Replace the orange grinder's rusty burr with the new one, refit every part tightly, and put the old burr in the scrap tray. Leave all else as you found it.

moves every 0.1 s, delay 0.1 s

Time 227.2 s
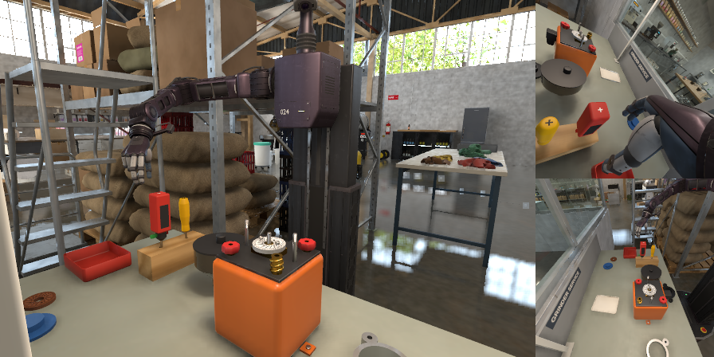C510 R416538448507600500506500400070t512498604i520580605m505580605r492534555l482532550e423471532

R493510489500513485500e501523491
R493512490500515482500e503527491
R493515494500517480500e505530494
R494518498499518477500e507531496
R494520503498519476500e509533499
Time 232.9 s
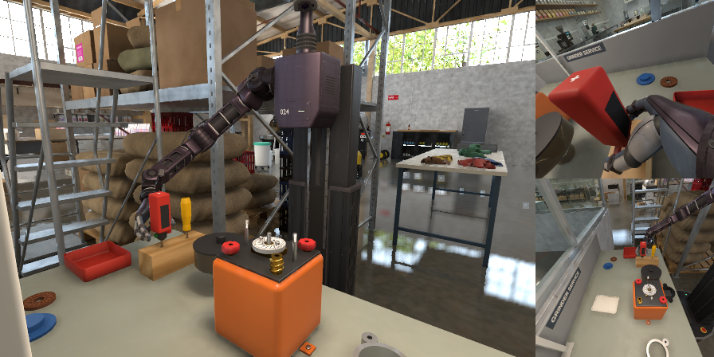C510 R427573443573556459440523424066t512500604i520579605m505579605r492533555l482533550e440515530

R471472520499494505500e488481507
R477469515497485511500e487481500
R486468508495477517500
R494470502494472520500
R499472499494471521500
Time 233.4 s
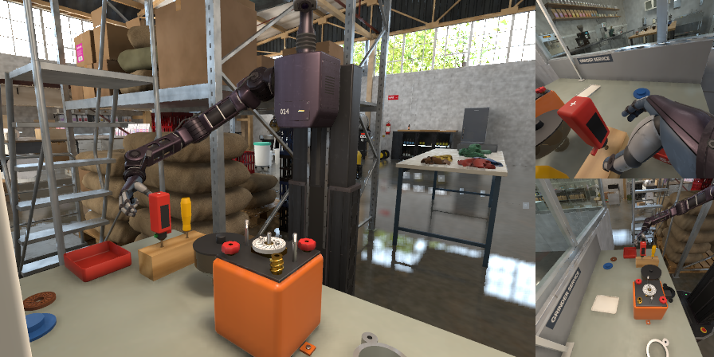C510 R414559452570565471454510412066t512500604i520579605m505579605r492533555l482533550e434506532

R503473497494471521500
R506474497494471521500
R509475496494470520500
R513477494494470520500
R517480491494470520500e493486492
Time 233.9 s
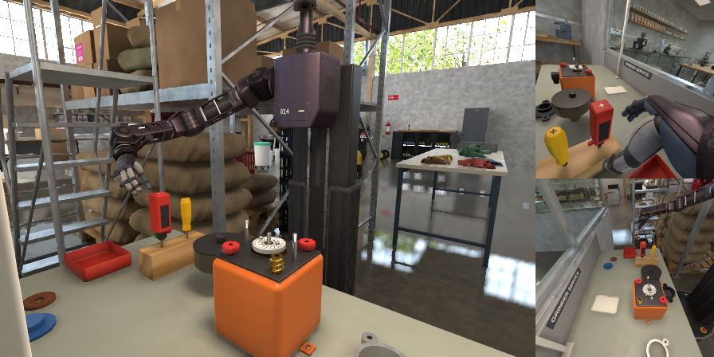C510 R414545452548587495507491401066t512500604i520579605m505579605r492533555l482533550e430500527

R521483489494470520500e492484492
R525488488494470519500e493485491
R529492486494470518500e494487489
R530495486494472516500e495489488
R526497488496476514500e496491488
